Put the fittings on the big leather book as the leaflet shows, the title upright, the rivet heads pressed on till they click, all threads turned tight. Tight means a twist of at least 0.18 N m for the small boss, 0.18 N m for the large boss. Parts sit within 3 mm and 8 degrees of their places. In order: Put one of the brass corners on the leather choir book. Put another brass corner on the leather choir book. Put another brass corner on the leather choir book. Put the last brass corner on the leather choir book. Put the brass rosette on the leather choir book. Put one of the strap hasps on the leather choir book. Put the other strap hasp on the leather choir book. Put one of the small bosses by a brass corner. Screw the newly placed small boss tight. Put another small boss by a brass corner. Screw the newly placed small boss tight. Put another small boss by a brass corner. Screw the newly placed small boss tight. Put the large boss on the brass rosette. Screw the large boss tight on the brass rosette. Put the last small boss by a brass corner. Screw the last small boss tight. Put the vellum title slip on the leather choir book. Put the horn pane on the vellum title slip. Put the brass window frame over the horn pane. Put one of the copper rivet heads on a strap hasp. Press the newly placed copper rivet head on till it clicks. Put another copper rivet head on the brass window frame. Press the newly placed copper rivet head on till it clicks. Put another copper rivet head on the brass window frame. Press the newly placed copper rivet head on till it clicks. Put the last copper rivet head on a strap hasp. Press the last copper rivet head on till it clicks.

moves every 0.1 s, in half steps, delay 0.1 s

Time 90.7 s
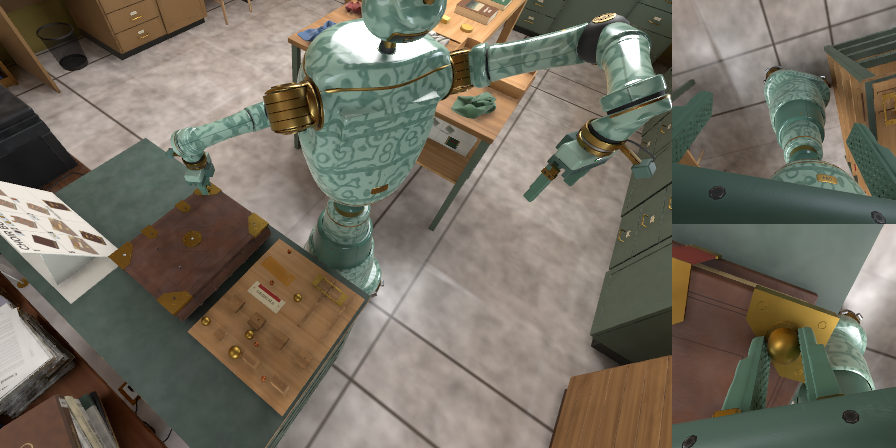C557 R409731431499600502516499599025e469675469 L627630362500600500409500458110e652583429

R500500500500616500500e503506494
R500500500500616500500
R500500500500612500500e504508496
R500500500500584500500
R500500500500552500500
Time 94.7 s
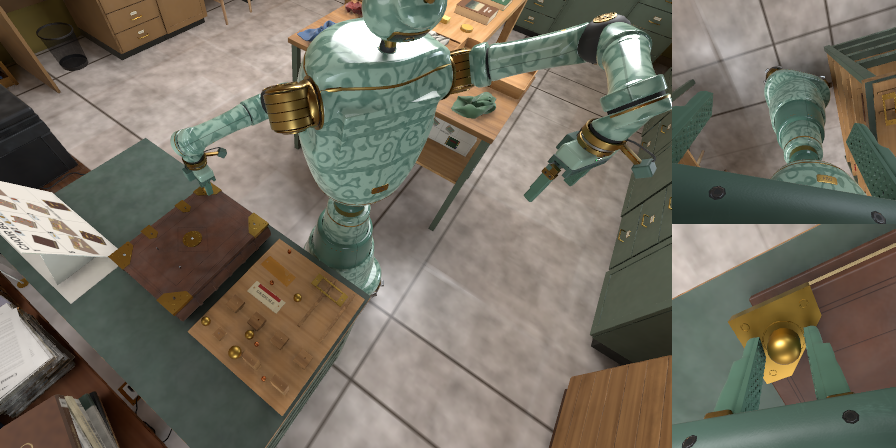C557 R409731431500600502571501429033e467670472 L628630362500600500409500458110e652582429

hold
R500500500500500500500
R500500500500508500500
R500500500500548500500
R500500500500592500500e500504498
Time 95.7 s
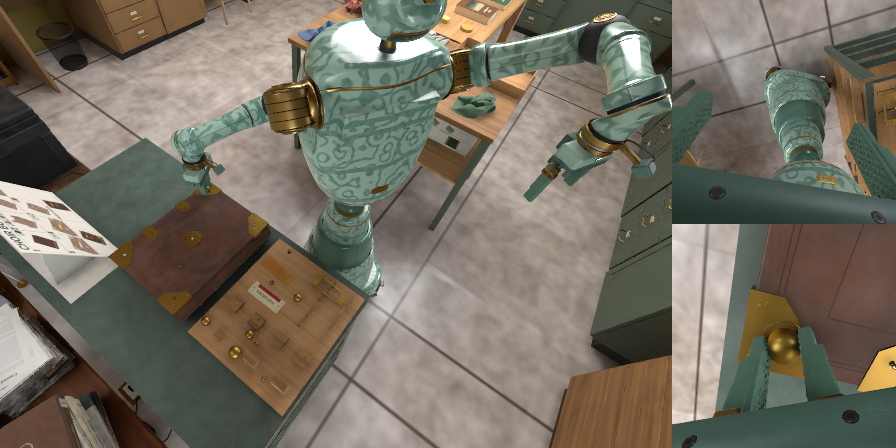C557 R409731431500600502475501403024e468671471 L627630362500600500409500458110e652582429

R500500500500616500500
R500500502500618500500e504508496
R500500502500618500500
R500500502500616500500e504506496
R500500502500616500500
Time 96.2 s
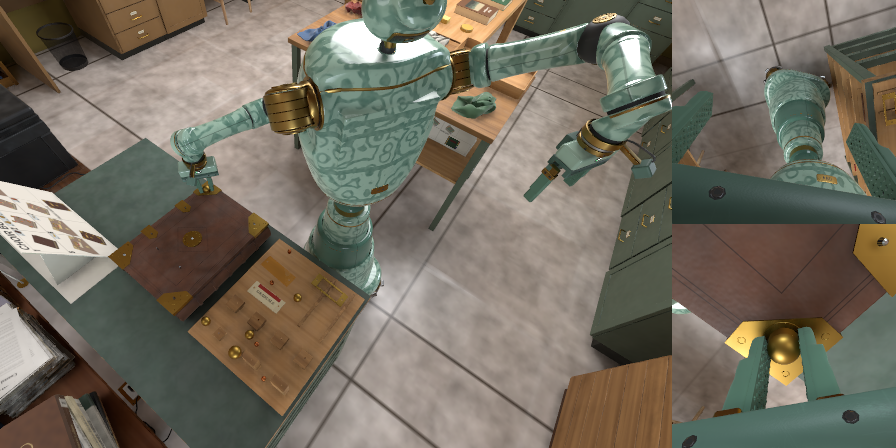C557 R409731431500600501402500478024e468672471 L627630362500600500409500458110e652583429

R500500502500616500500e505508495
R500500502500616500500
R500500502500616500500e504506496
R500500502500616500500
R500500502500616500500e505508495
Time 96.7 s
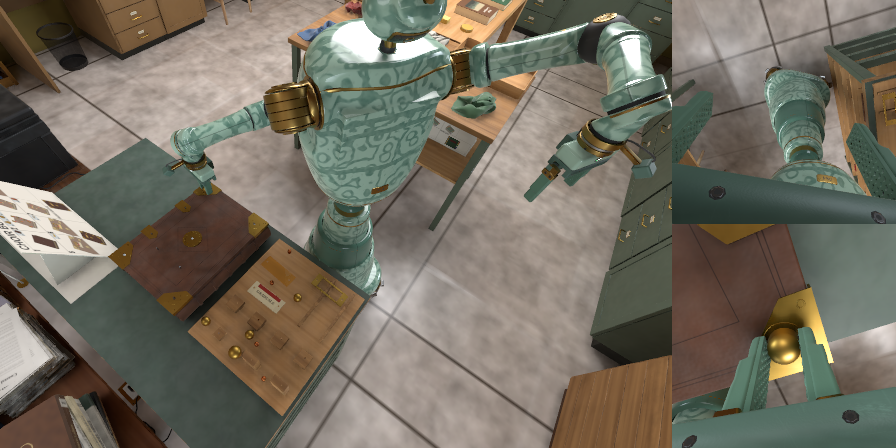C557 R409731431500600501435499576024e469674470 L627630362500600500409500458110e652582429

R500500500500616500500
R500500500500618500500e504506496
R500500500500618500500
R500500500500616500500e505508495
R500500500500616500500
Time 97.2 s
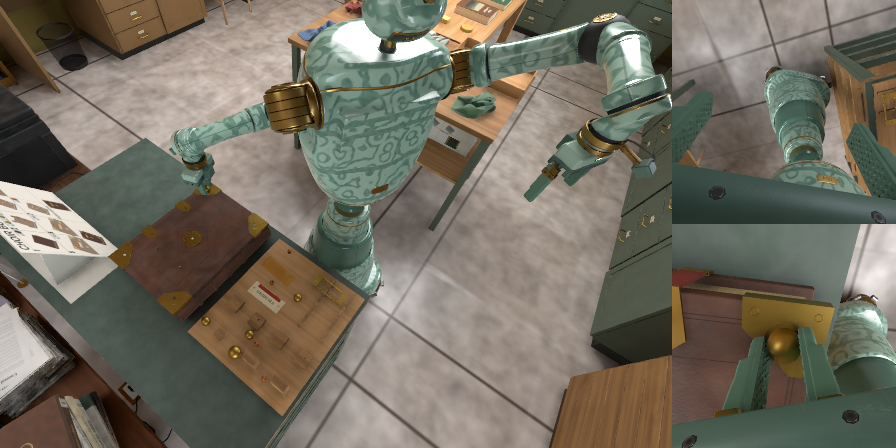C557 R409732431500600501537499593024e470675469 L627630362500600500409500458110e652582429

R500500500500616500500e505508495
R500500500500610500500
R500500500500584500500
R500500500500552500500e502504496
R500500500500524500500
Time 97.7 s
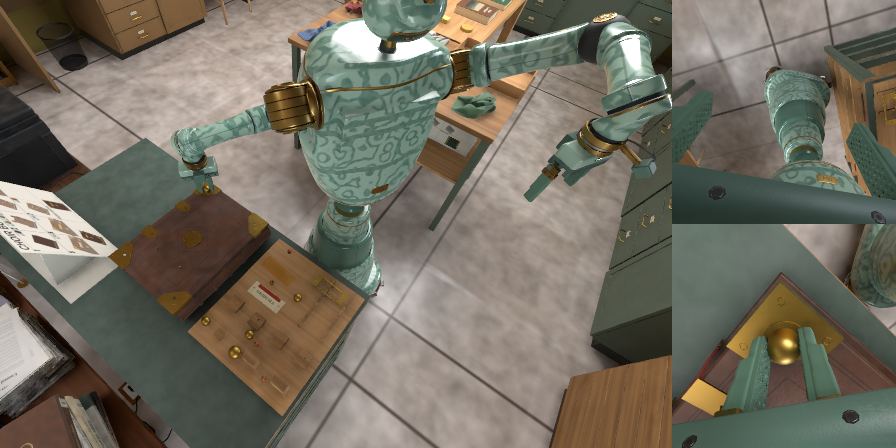C557 R409732431500600501596500526024e470676468 L628630362500600500409500458110e652582429

hold
hold
R500500500500500500510
R500500500500500500508
hold
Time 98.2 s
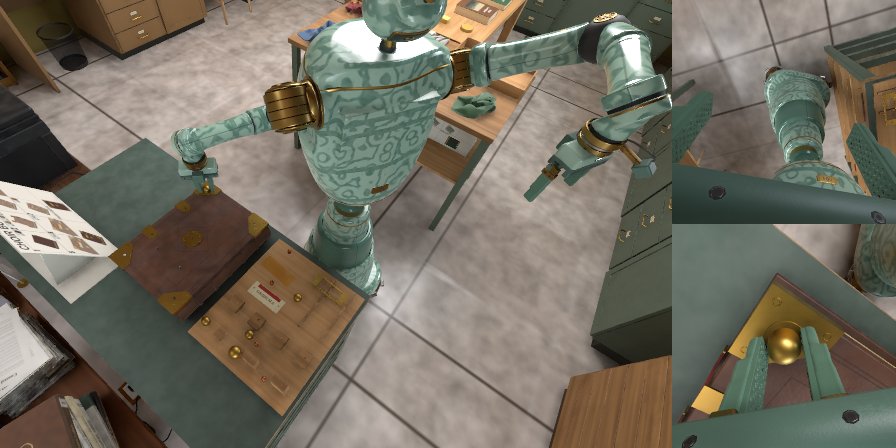C557 R409732431500600501598500520034e471677467 L628630362500600500409500458110e652582429

hold
R500500500500492500500
R500500500500452500500
R500498502500408500500e498496504
R500498502500388500500
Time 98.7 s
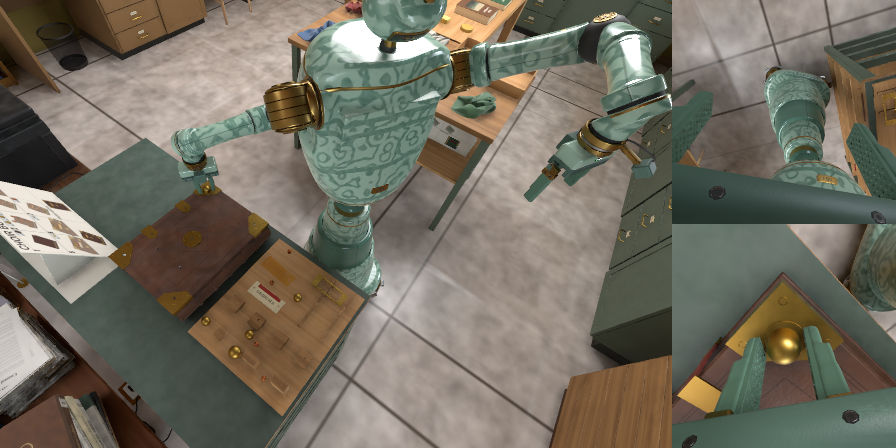C557 R409732431500600501590500543032e470677468 L628630362500600500409500458110e652582429

R500500500500384500500e498496504
R500500500500384500500
R500500500500384500500e498496502
R500500500500384500500
R500500500500384500500e498496502
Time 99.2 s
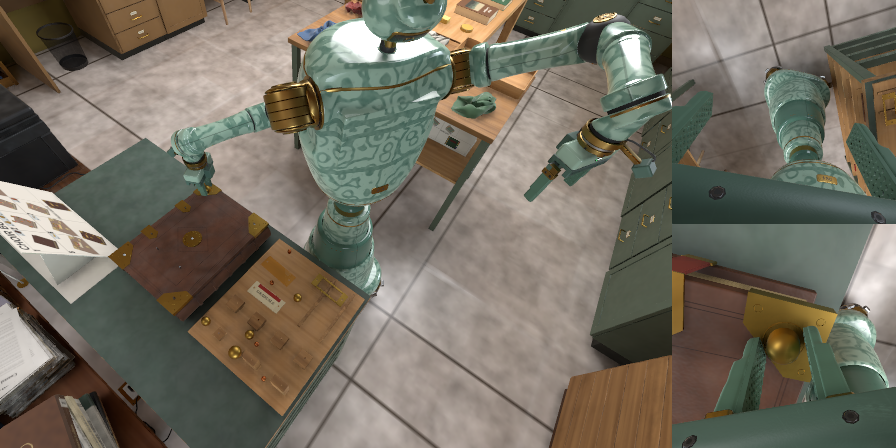C557 R409732431500600501504499600032e470675469 L627630362500600500409500458110e652582429

R500500500500384500500
R500500500500384500500e496496504
R500498500500384500500
R500498500500384500500e498496502
R500500500500384500500
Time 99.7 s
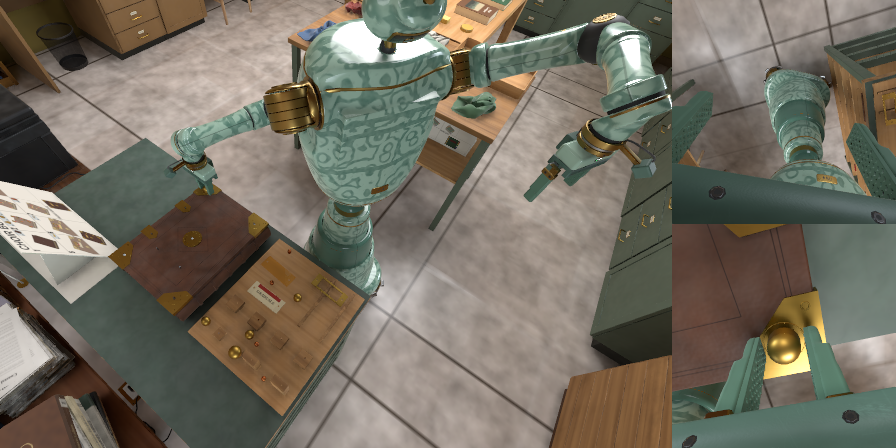C557 R409731431500600501414500550032e469674470 L628630362500600500409500458110e652583429

R500500502500384500500e498496502
R500500502500382500500
R500500500500384500500e498496504
R500500500500384502500
R500498500500384502500e500498502
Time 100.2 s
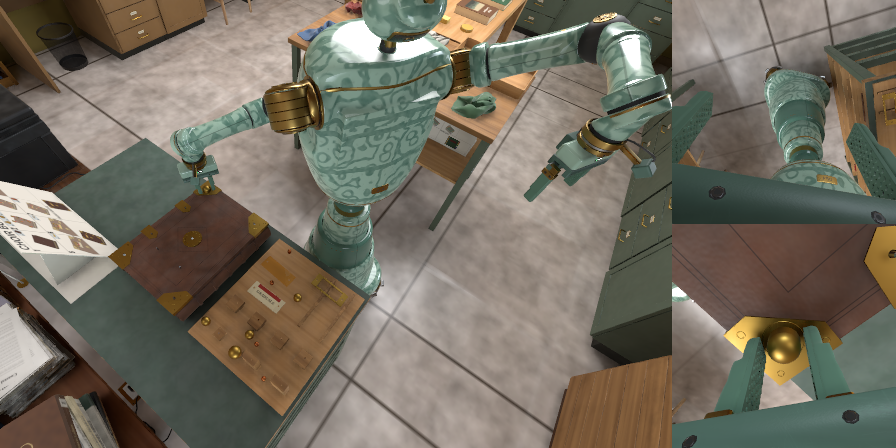C557 R409732431501600501410501456032e468672471 L628630362500600500409500458110e652582429

R500498500500384500500
R500500500500384500500e498496502
R500500500500384500500
R500500500500384500500e500496502
R500500500500384500500
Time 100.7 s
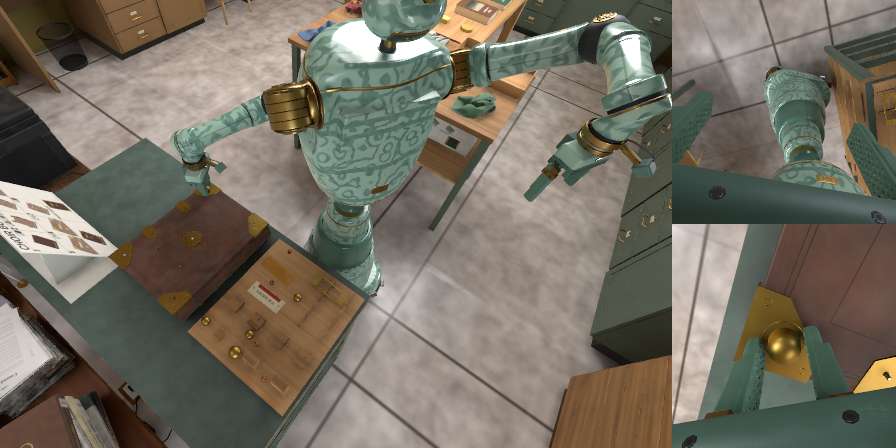C557 R409732431500600502508502400032e467671472 L627630362500600500409500458110e652582429

R500500500500388500500e500498502
R500498502500416500500
R500498500498450500467
R500500500498476500500
R500500500500492500500
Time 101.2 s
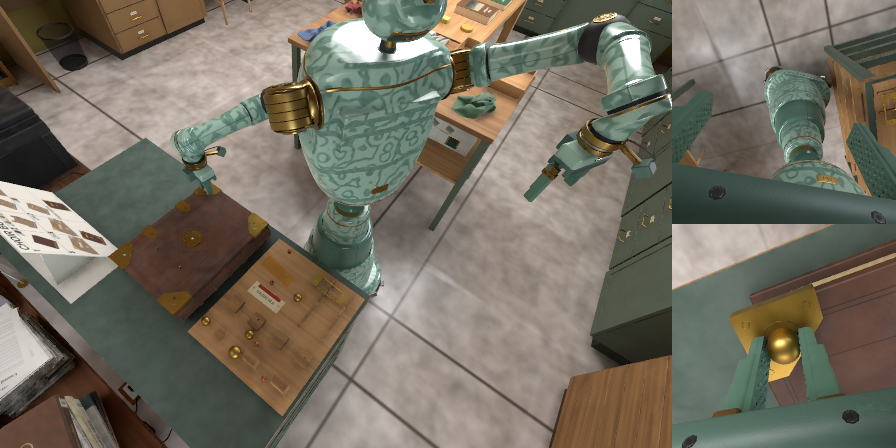C557 R409731431500600501574501433025e467670472 L628630362500600500409500458110e652582429

hold
R500500500500508500500
R500500500500550500500e502506496
R500500500500592500500
R500500500500612500500e504508496
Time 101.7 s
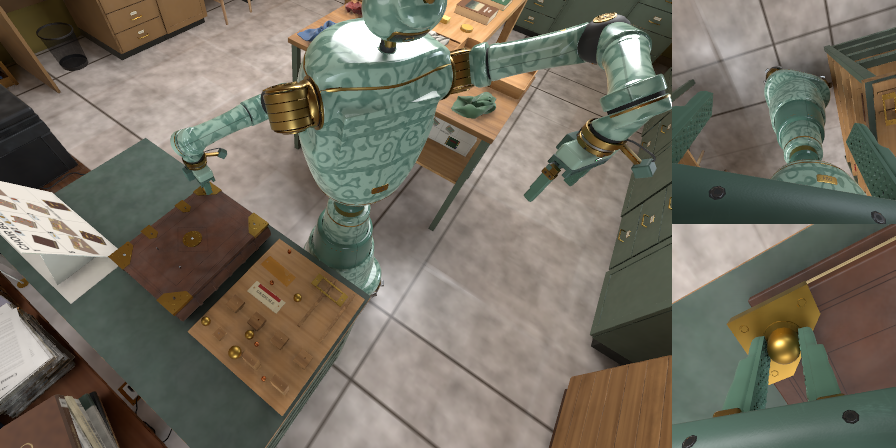C557 R409731431500600501557501418025e467670472 L628630362500600500409500458110e652582429

R500500500500616500500
R500500500500616500500e505508495
R500500500500616500500
R500500502500616500500e502506496
R500500502500616500500
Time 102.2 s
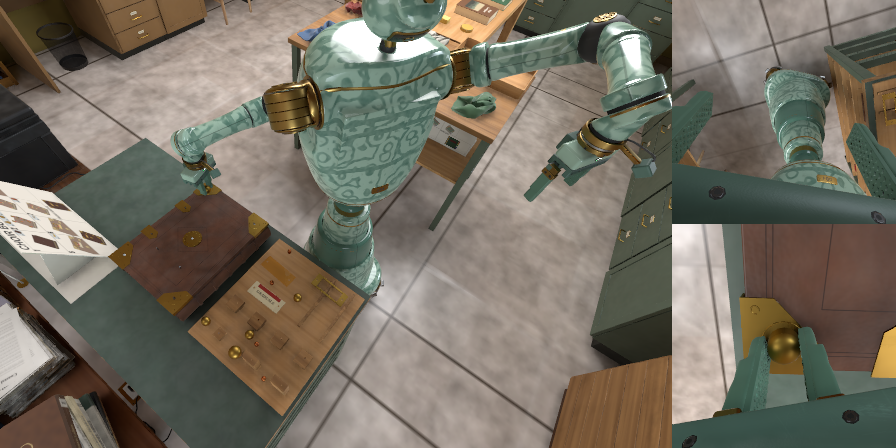C557 R409732431500600501454501411025e468671471 L627630362500600500409500458110e652582429

R500500502500616500500e503508494
R500500502500616500500
R500500502500618500500e503508494
R500502502500618500500
R500502502500616500500e503506494
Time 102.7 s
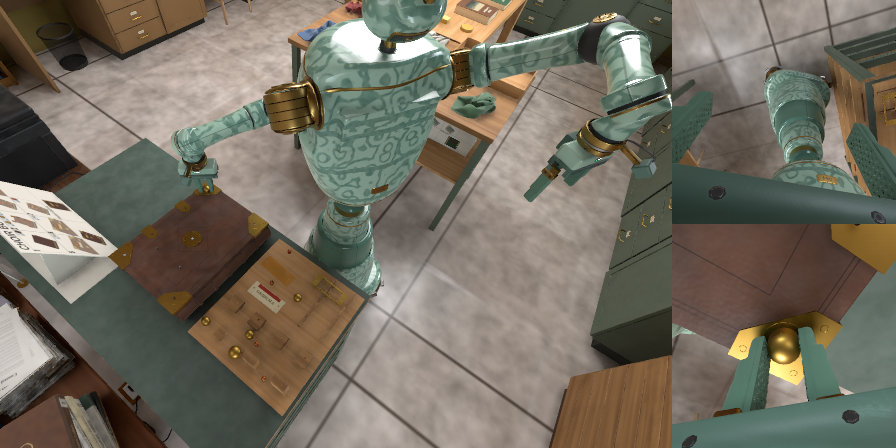C557 R409732431500600501401500489025e469673470 L628630362500600500409500458110e652582429

R500502502500616498500
R500502502500616498500e503508494
R500502502500616500500
R500502502500616500500e505508495
R500502502500616500500
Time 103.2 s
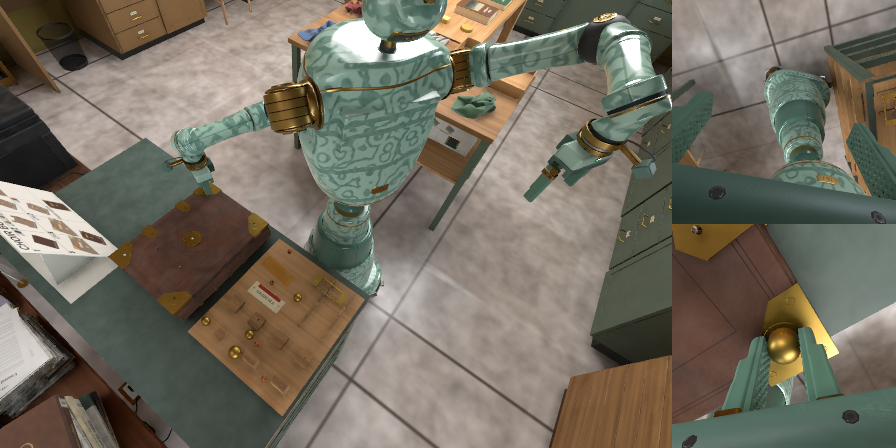C557 R409732431500600501453499588025e469674469 L628630362500600500409500458110e652582429

R500502502500616500500e505508495
R500502500500616500500
R500502500500616500500e505508495
R500502500500616500500
R500502500500618500500e505510495
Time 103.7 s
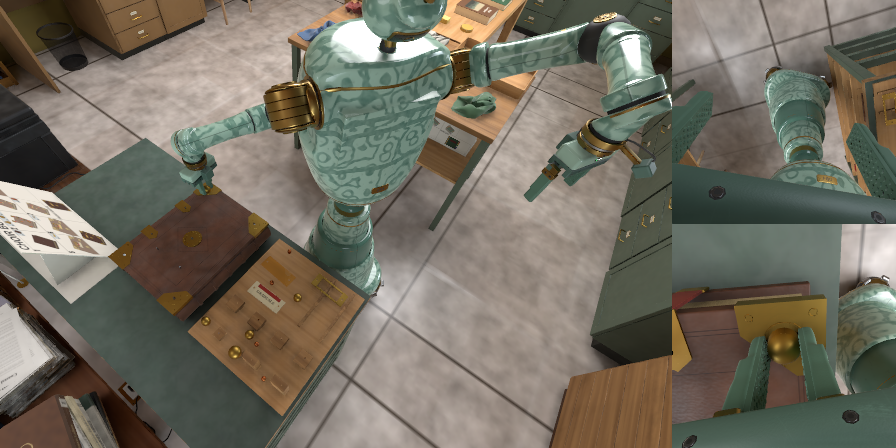C557 R409732431500600501556499583025e470676468 L628630362500600500409500458110e652582429

R500502500500612500500
R500502500500584500500
R500502500500552500500e503506494
R500502500500524500500
hold
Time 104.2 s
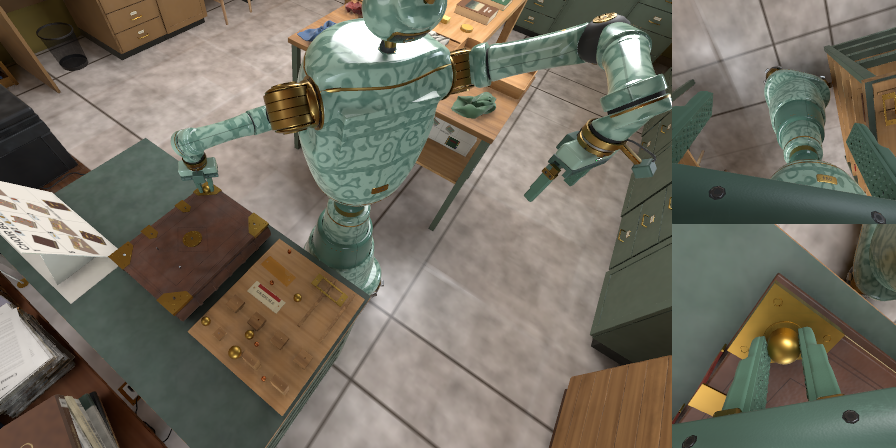C557 R409732431500600502598500521025e471677467 L628630362500600500409500458110e652582429

hold
R500500500500500500510
R500500500500500500508
hold
R500500500
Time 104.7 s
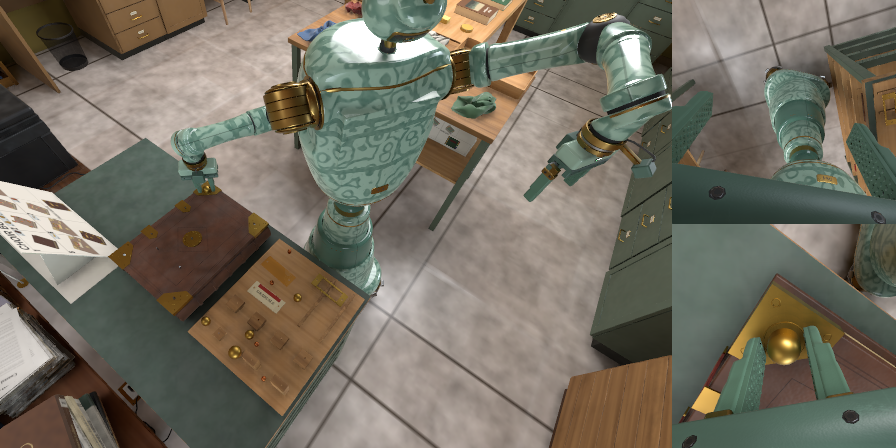C557 R409732431500600502598500519033e471678467 L627630362500600500409500458110e652582429

R500500500500490500500
R500500500500450500500
R500500500500408500500e498496504
R500500500500388500500
R500500500500384500500e498496502
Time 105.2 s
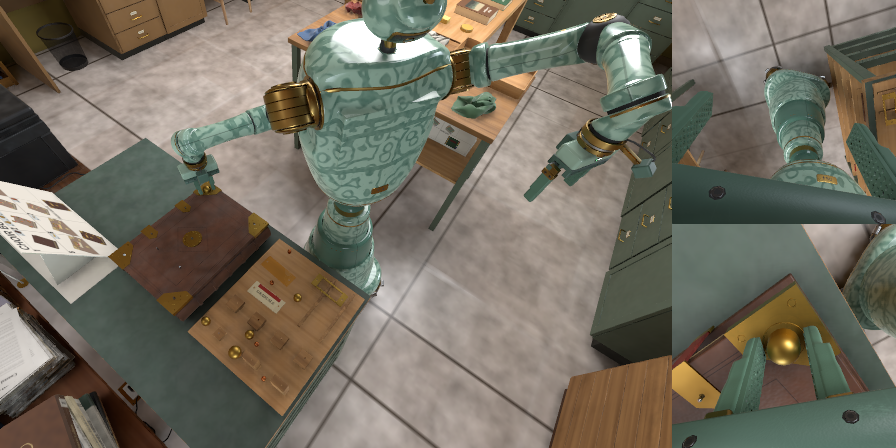C557 R409732431500600502579499561033e470677468 L627630362500600500409500458110e652582429

R500498500500384500500
R500500500500384500500e498494504
R500500500500384500500e496496502
R500500500500384498500
R500498502500384500500e496494504
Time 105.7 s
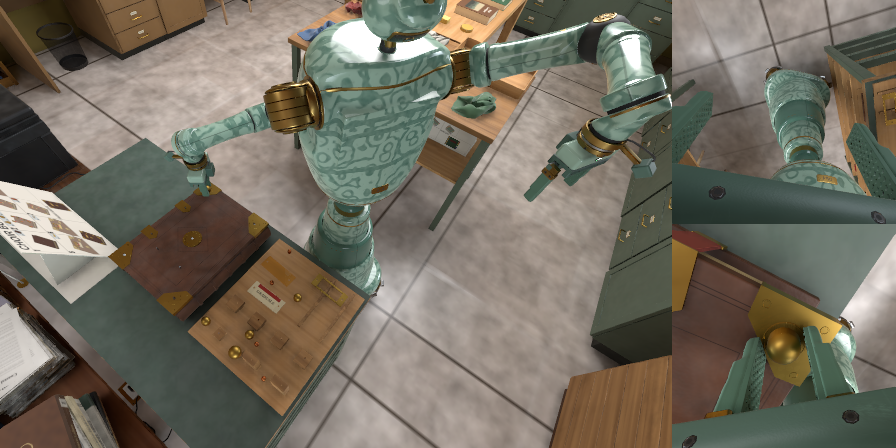C557 R409732431500600501482499598033e470675469 L628630362500600500409500458110e652582429

R500500500500384500500
R500500500500384500500e498496502
R500500500500384500500
R500500500500384500500e498496504
R500498502500384500500
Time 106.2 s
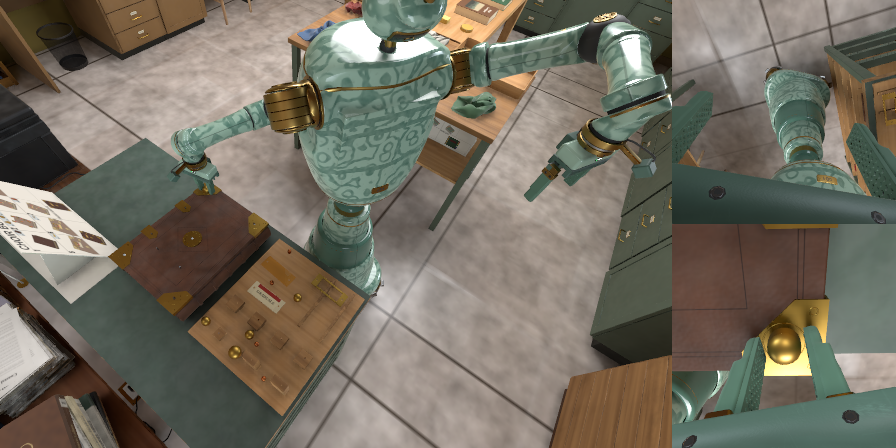C557 R409732431500600501409500540033e469673470 L628630362500600500409500458110e652582429

R500498500500384500500e498496502
R500500500500384500500
R500500500500384500500e498498502
R500500500500384500500
R500500500500384500500e500498502
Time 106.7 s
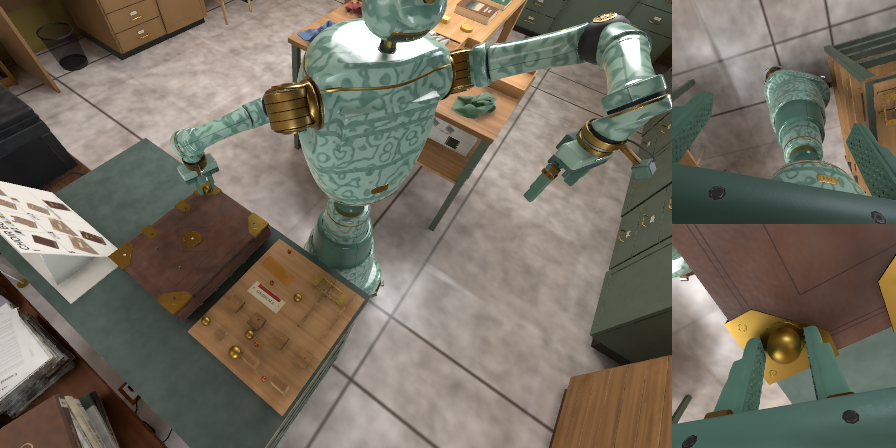C557 R409732431500600501429501430033e468672471 L627630362500600500409500458110e652582429

R500498502500384500500
R500500500500384500500e500494504
R500500500498384500500
R500500500498384500500e500496502
R500498500500388500500
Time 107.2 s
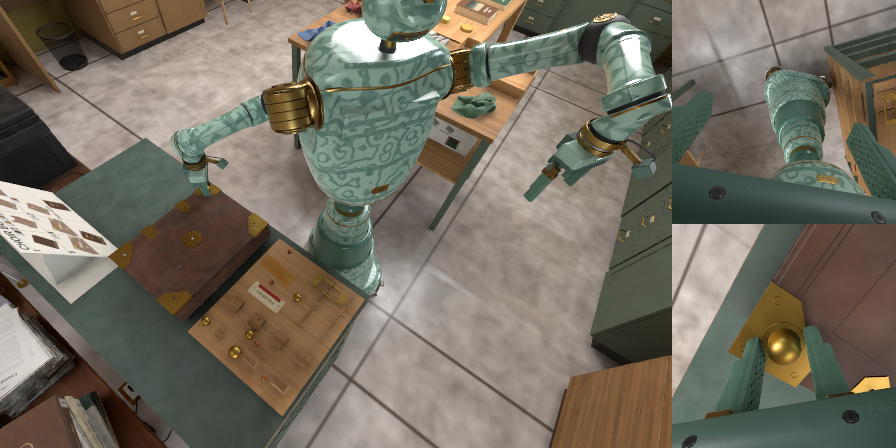C557 R409732431500600501529501404033e467670472 L628630362500600500409500458110e652582429

R500500500500416500500
R500500500500448500467e502502500
R500500500500476500500
hold
hold
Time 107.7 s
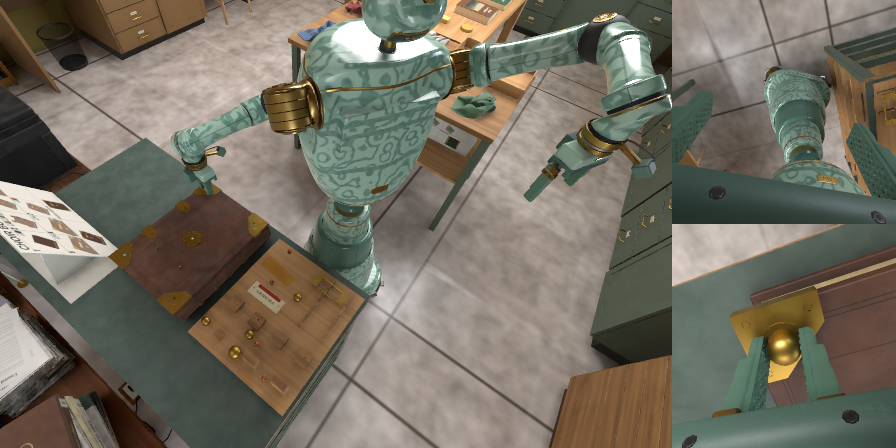C557 R409732431500600502575501434025e467670472 L627630362500600500409500458110e652582429

R500498500500508500500
R500498500500548500500
R500500500500592500500e502504498
R500500500500612500500
R498500500500616500500e504508496
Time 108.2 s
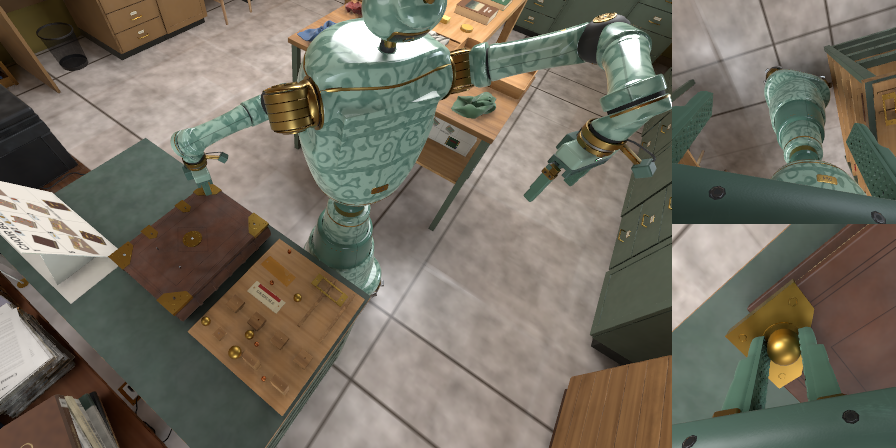C557 R409732431500600502538501408025e467670472 L628630362500600500409500458110e652582429

R498500500500616500500
R498500502500616500500e504506496
R498500502500616500500
R498500502500616500500e507508495
R500500502502616500500
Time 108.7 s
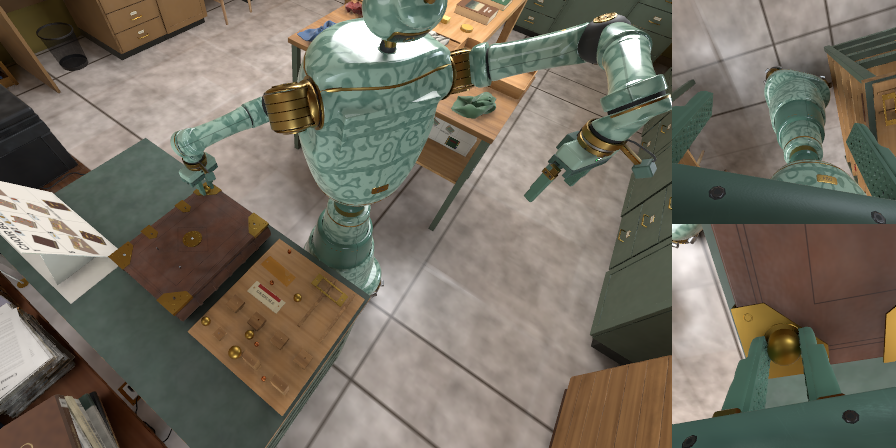C557 R409732431501600501436501423025e468671471 L628630362500600500409500458110e652582429

R500500502502618500500e504508496
R500500502500616500500
R500500502500616500500e504508496
R500500502500616500500
R500500502500616500500e503506494
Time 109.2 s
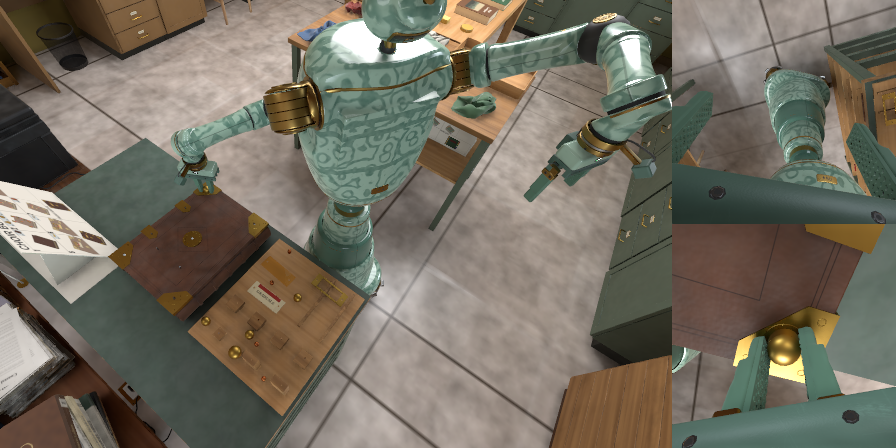C557 R409732431500600501402500521025e469673470 L627630362500600500409500458110e652582429

R500500502500616500500e505508493
R500500502500618500500
R500500502500618498500e502506496
R500500502500614498500
R502500502500600500500e504506496
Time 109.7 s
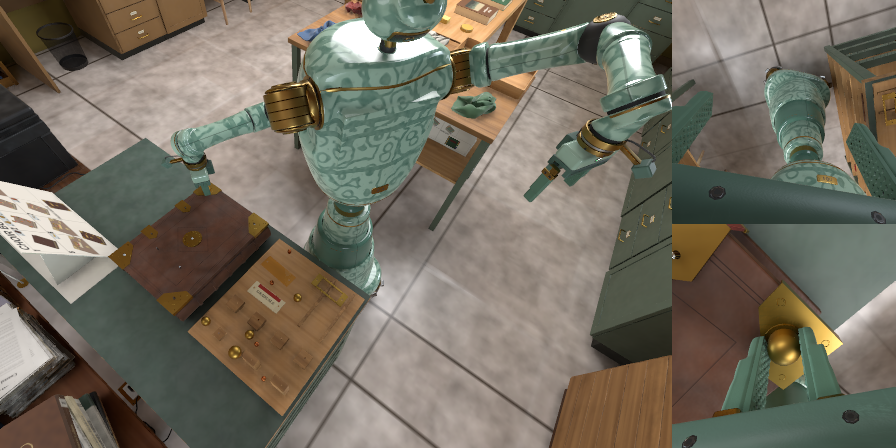C557 R409732431500600501473499596025e469675469 L627630362500600500409500458110e652582429

R502500502500584500500
R500500500500578500500e504506496
R500500500500578500500
R500500502500578500500e502506496
R500500502500578500500
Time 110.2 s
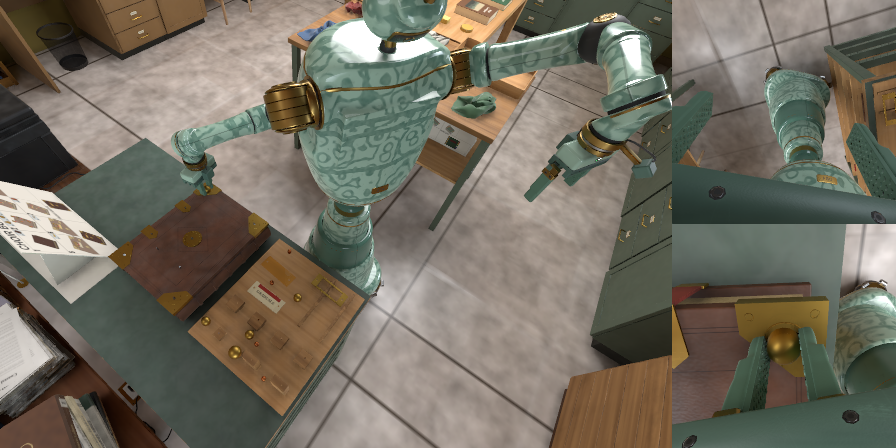C557 R409732431500600501542499591025e470676468 L628630362500600500409500458110e652582429

R500500502500578500500e503506494
R500498500500580500500
R500498500500580500500
R500500500500572500500
R500500500500546500500
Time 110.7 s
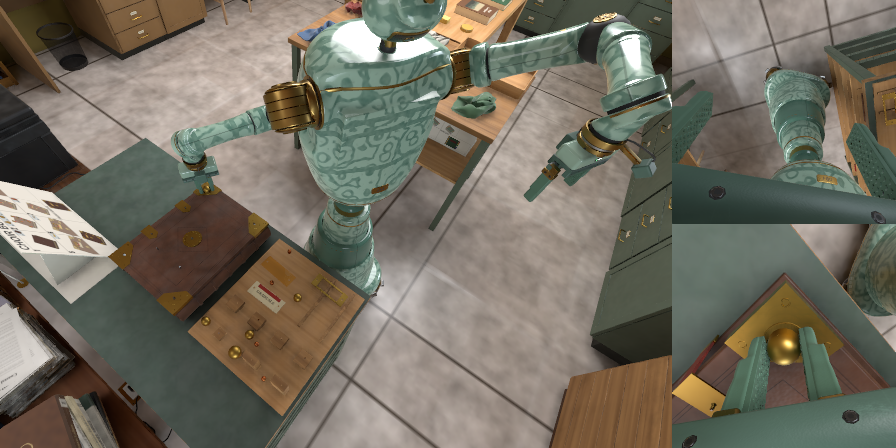C557 R409732431500600501594500533025e471677467 L627630362500600500409500458110e652582429

hold
hold
hold
R500500500500500500510
hold
hold
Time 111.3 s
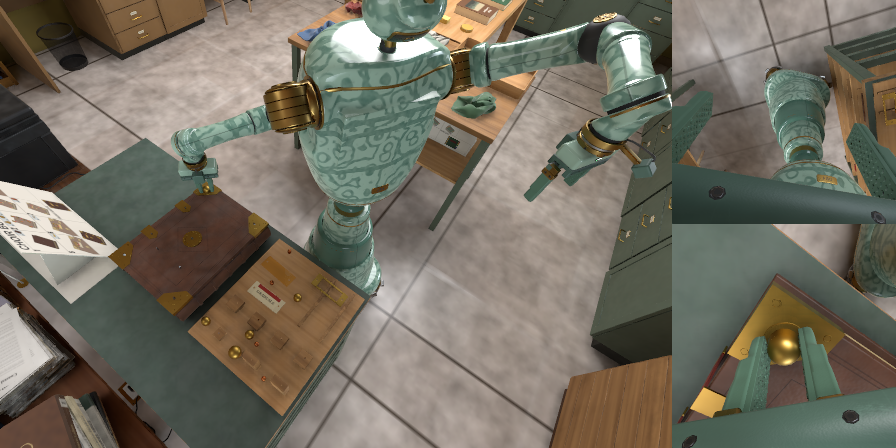C557 R409732431500600501598500520034e470677468 L628630362500600500409500458110e652582429

hold
R500484500500488500500
R500458500500466500500
R500432498500444500500
R501418490500428500500e476466519
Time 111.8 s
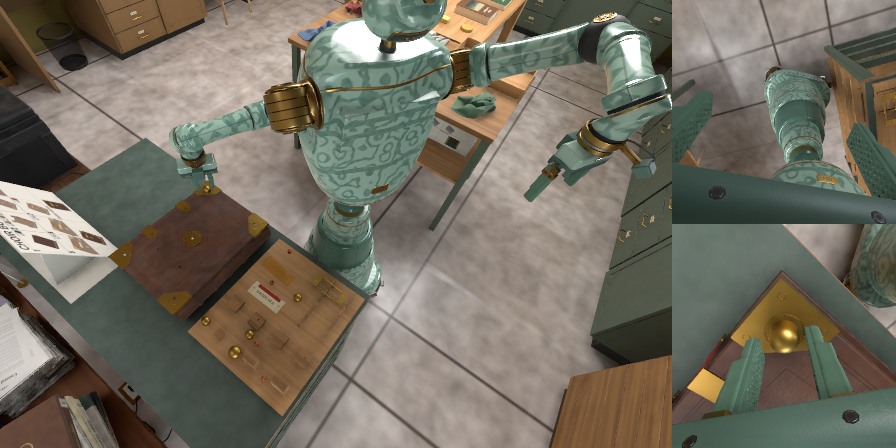C557 R409728431500600501595500531035e469674470 L627630362500600500409500458110e652582429

R503418472500420498507e471484505
R506428450500416498500e459492493
R508448430500416500500e446492484
R510470417500418500500e440500475
R511488409500418498500e438510463
